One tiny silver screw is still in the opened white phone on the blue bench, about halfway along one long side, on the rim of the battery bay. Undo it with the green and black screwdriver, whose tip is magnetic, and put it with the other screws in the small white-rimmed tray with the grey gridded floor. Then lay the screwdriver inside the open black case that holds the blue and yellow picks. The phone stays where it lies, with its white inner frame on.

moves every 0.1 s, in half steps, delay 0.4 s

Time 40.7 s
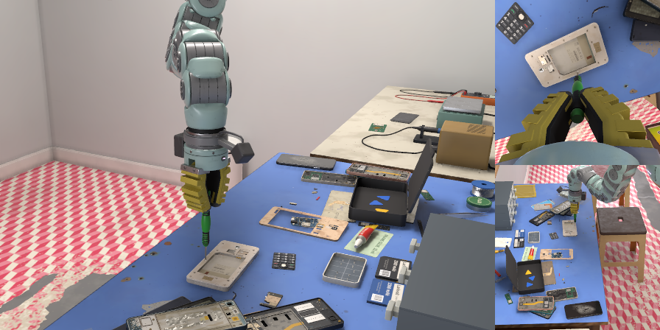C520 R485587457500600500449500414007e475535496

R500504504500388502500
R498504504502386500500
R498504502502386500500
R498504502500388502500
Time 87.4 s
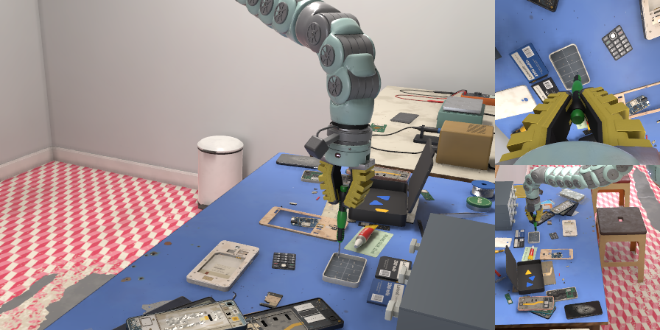C520 R541584456500600500419500558006e523515489

hold
R500500500
R498500498
R496504496
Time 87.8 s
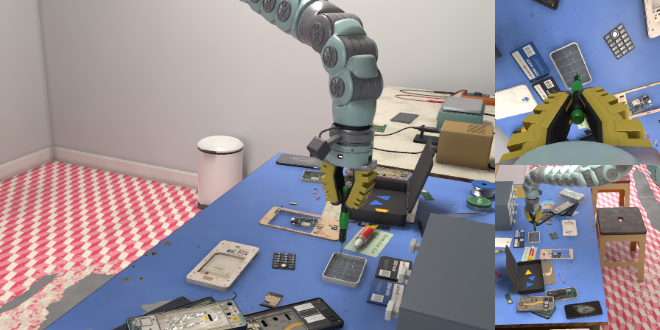C520 R541584456500600500419500558006e524514489

R494508494
R494510494
R492512496
R494514498
R498512498
R500508498
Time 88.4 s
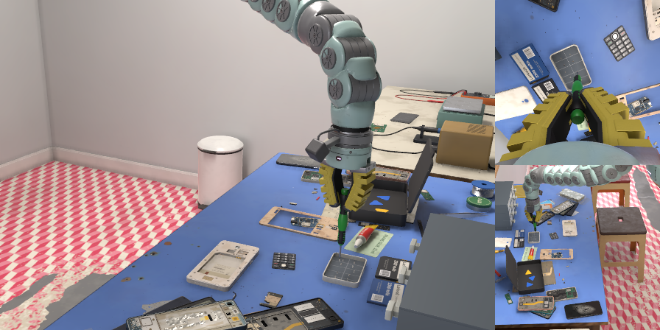C520 R541585455500600500418500558006e524513488

hold
hold
R502500500
R500500500e496510504
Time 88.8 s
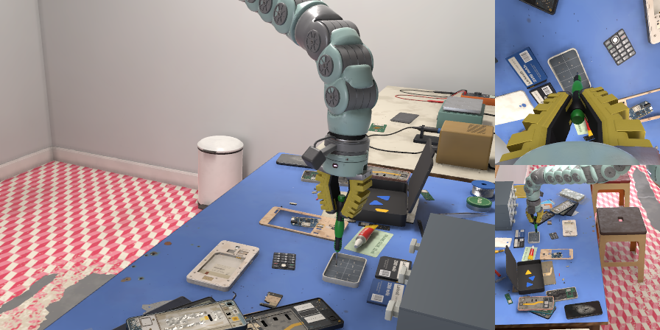C520 R540588455500600500418500558006e522514485

Re494514506
R498502502
R498500504
R496500504
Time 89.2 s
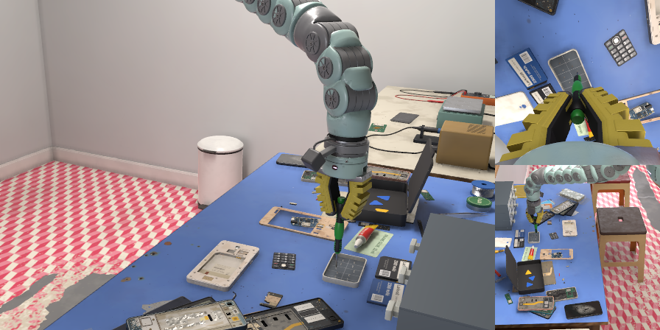C520 R540588455500600500419500558006e522514485

R494502502
R498496498
R500494500
R500492500
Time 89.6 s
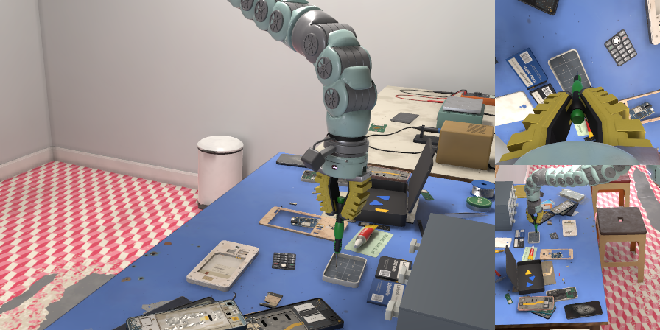C520 R539588455500600500419500558006e520517487

R498490500
hold
R500498500
R500500502
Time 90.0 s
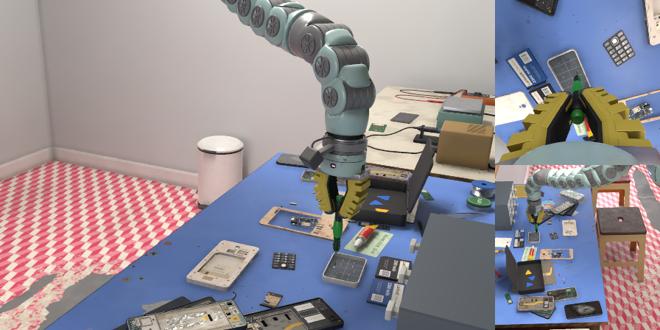C520 R539588455500600500419500558006e519519488

hold
hold
hold
hold
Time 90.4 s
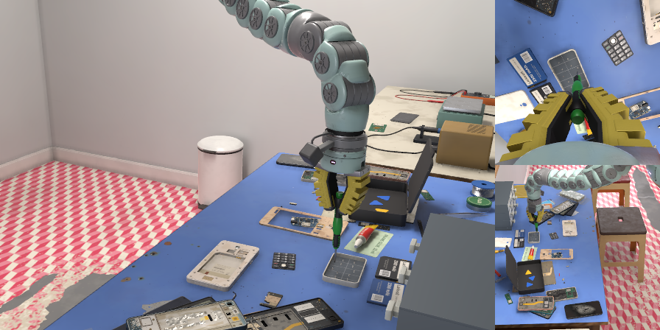C520 R539586455500600500419500558006e519519488

hold
hold
hold
hold
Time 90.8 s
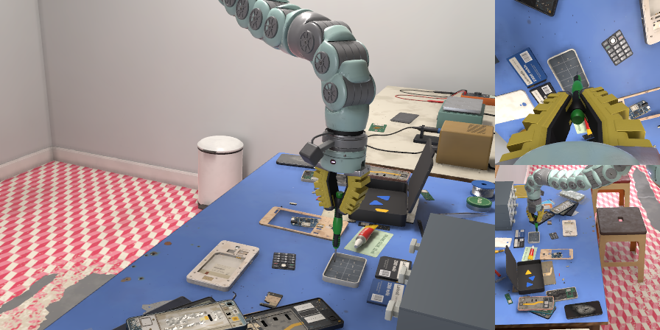C520 R539586455500600500419500558006e519520488

hold
hold
hold
hold
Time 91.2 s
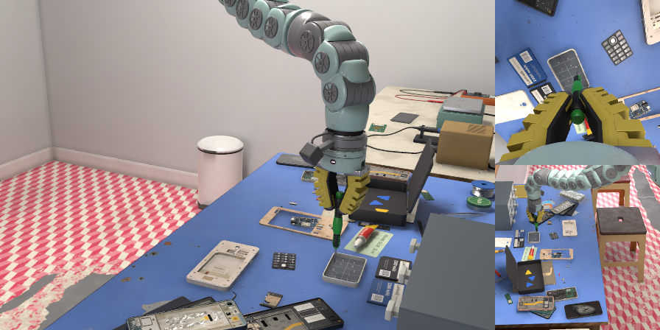C520 R539586455500600500419500558006e519520488

hold
hold
hold
hold
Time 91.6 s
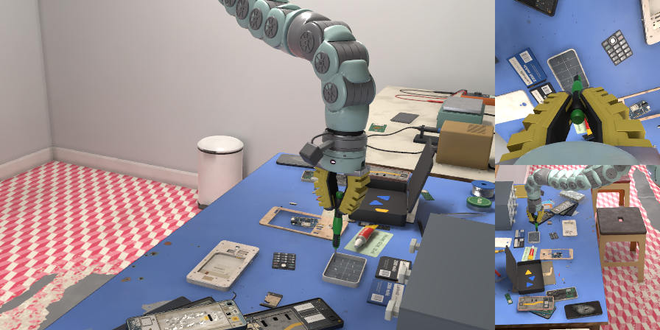C520 R539586455500600500419500558006e519520488

hold
hold
hold
hold
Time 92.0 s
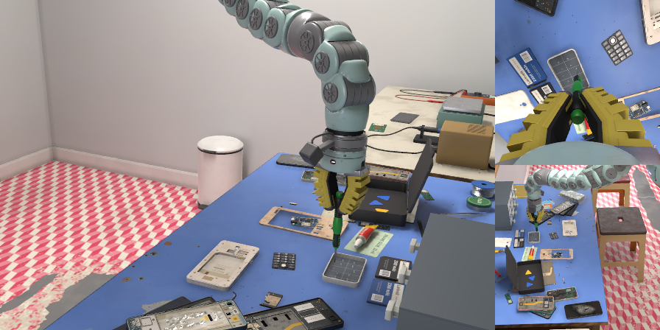C520 R539586455500600500419500558006e519520488

hold
hold
hold
hold
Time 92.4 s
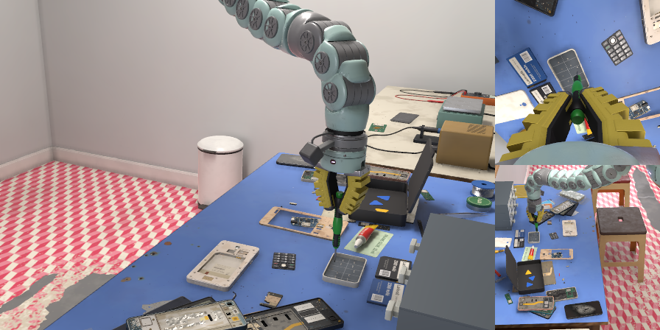C520 R539586455500600500419500558006e519520488

hold
hold
hold
hold
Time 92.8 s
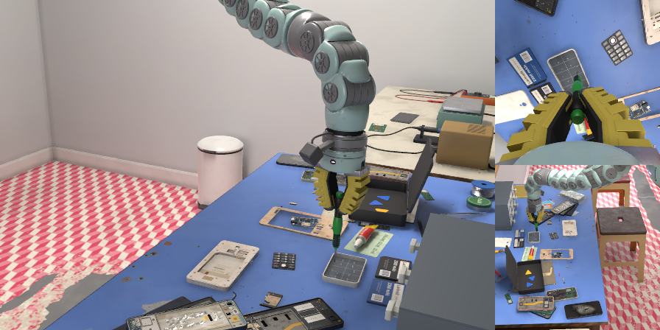C520 R539586455500600500419500558006e519520488

hold
hold
hold
hold
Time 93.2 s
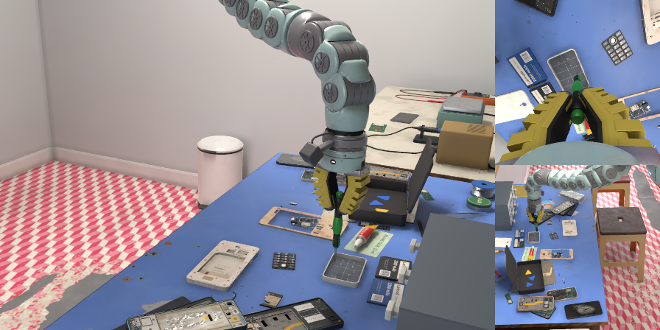C520 R539586455500600500419500558006e519520488

hold
hold
hold
hold
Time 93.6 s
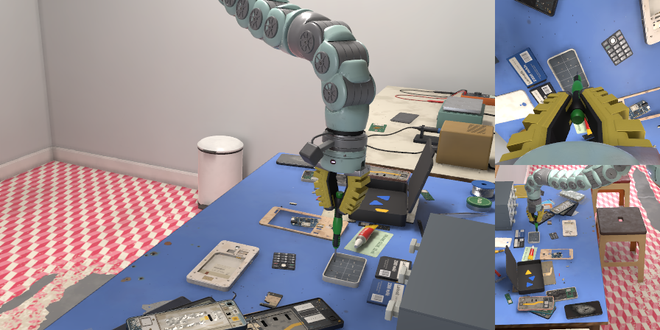C520 R539586455500600500419500558006e519520488

hold
hold
hold
hold
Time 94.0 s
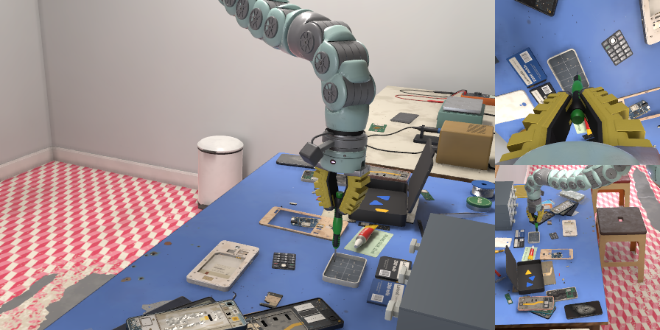C520 R539586455500600500419500558006e519520488

hold
hold
hold
hold
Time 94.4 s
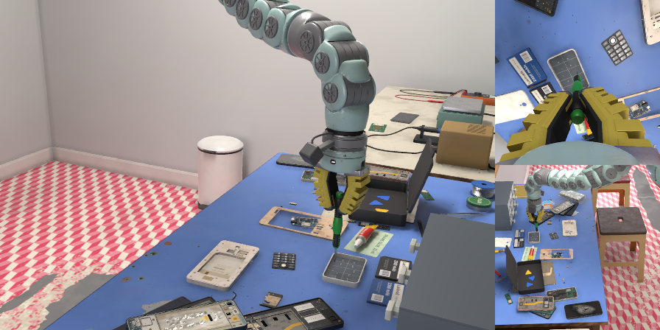C520 R539586455500600500419500558006e519520488

hold
hold
hold
hold
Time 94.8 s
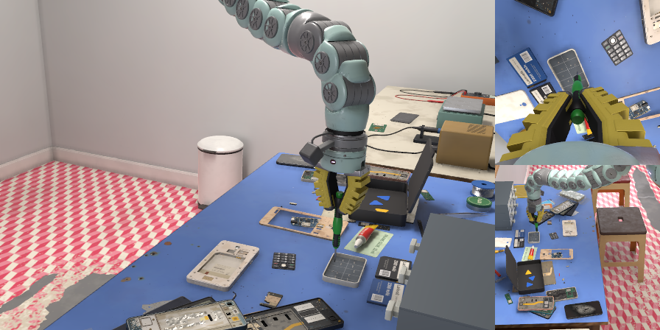C520 R539586455500600500419500558006e519520488

hold
hold
hold
hold
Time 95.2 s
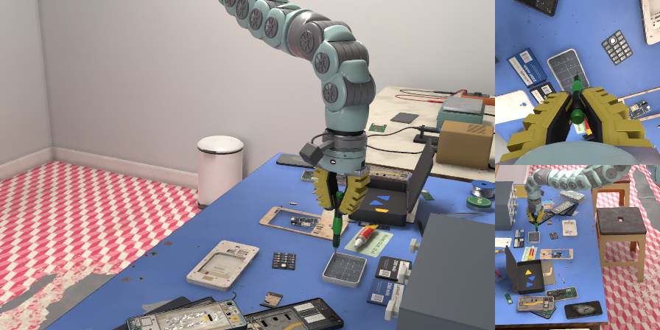C520 R539586455500600500419500558006e519520488

hold
hold
hold
hold
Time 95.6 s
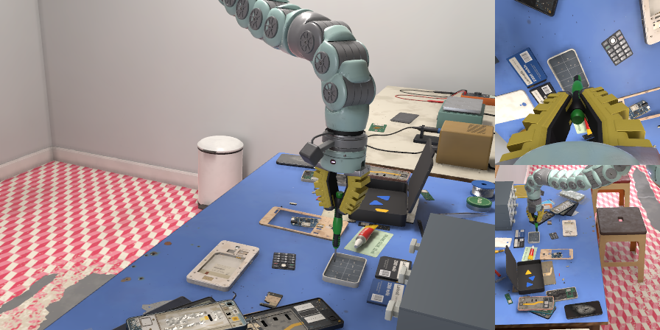C520 R539586455500600500419500558006e519520488

hold
hold
hold
hold
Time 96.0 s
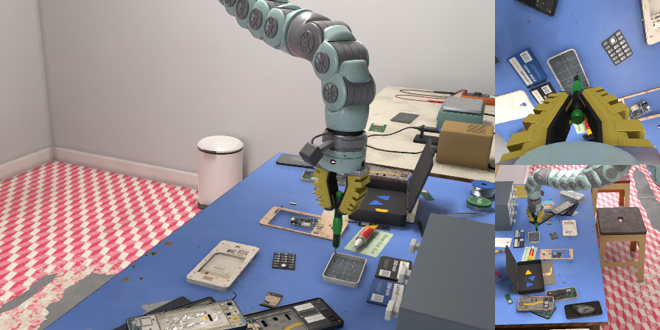C520 R539586455500600500419500558006e519520488

hold
hold
hold
hold
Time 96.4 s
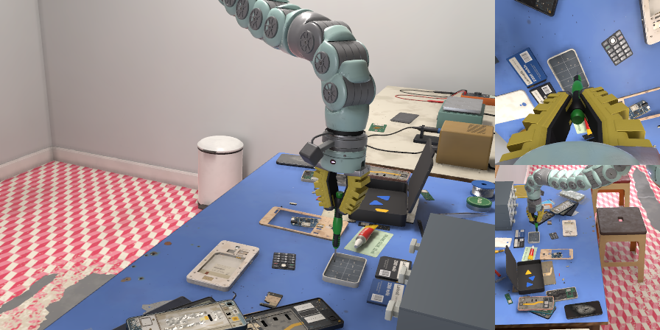C520 R539586455500600500419500558006e519520488

hold
hold
hold
hold
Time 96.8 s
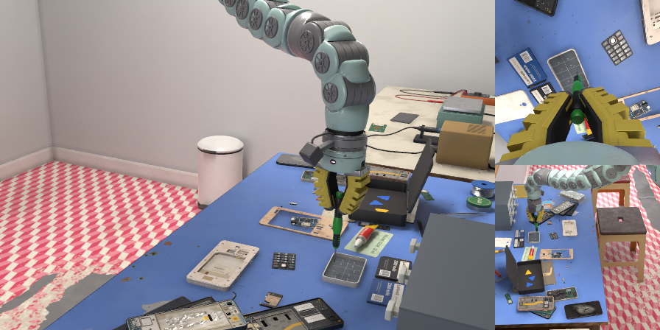C520 R539586455500600500419500558006e519520488

hold
hold
hold
hold
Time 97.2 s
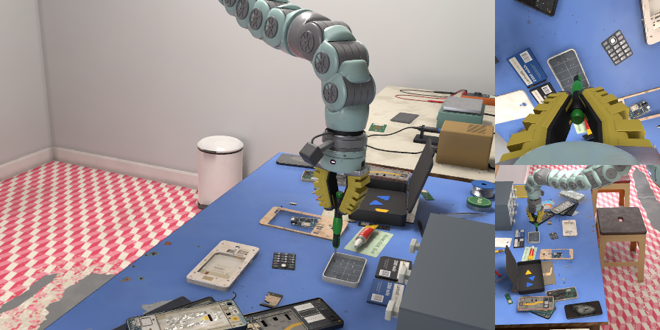C520 R539586455500600500419500558006e519520488

hold
hold
hold
hold
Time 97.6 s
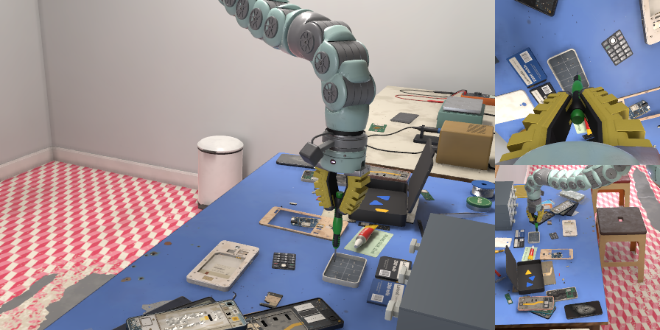C520 R539586455500600500419500558006e519520488

hold
hold
hold
hold
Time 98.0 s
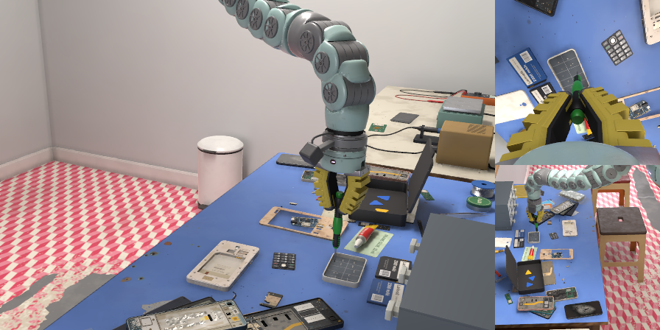C520 R539586455500600500419500558006e519520488

hold
hold
hold
hold
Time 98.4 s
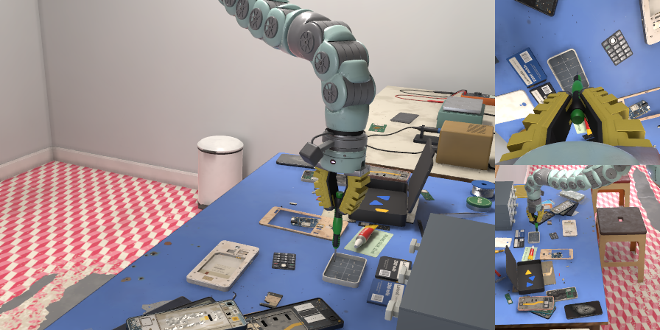C520 R539586455500600500419500558006e519520488

hold
hold
hold
hold
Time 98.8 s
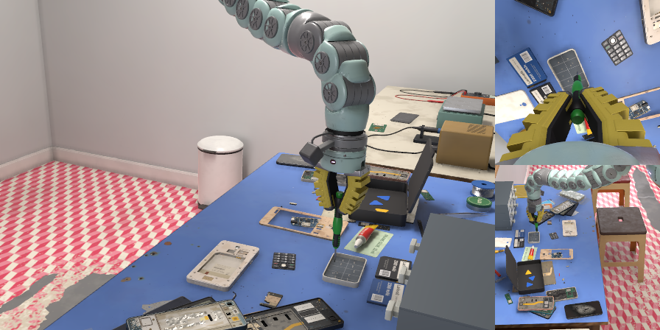C520 R539586455500600500419500558006e519520488

hold
R502496502500504500500
R504490506500508500500
R508480514500516500500
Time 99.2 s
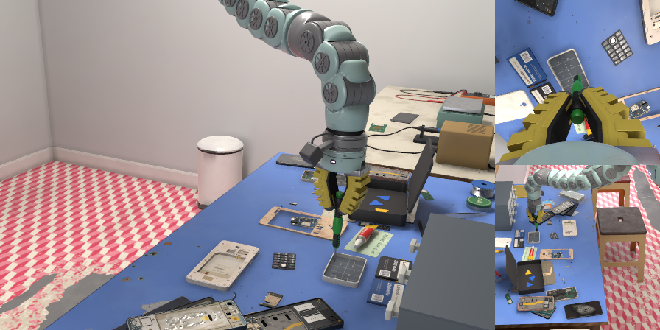C520 R539586455500600500419500558006e519520488

R513468520500524498500
R513464532504536494500
R513462540506546490500
R511464548508556484500e458508517
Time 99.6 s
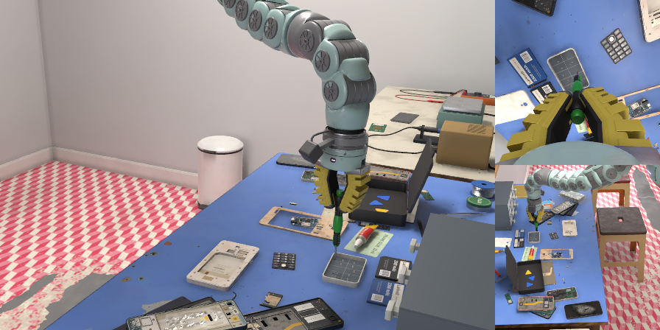C520 R539585456500600500420500560006e518520489

R510464554513564478500e440506512
R508460562517572474500e426506510
R506468566521570475500e426506510
R508474564525568475500e432504508
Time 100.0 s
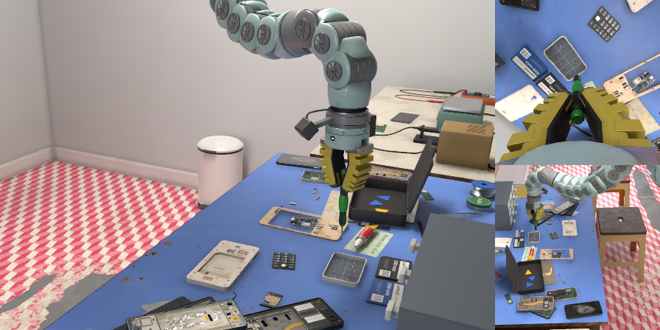C520 R541579461503600500434502575006e515524494

R508476562529568475500e436500508
R512478560535566479500e450506513
R516480558538566483500e468510515
R523482553542564487500e480510513
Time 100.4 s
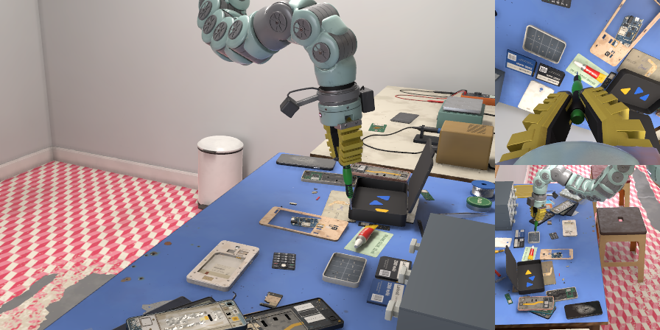C520 R543570474521598504481500598006e501526497

R525486551544562495500e496508512
R529488547546562501500
R533488545548560507500e520502505
R537488541550558511500e528498501
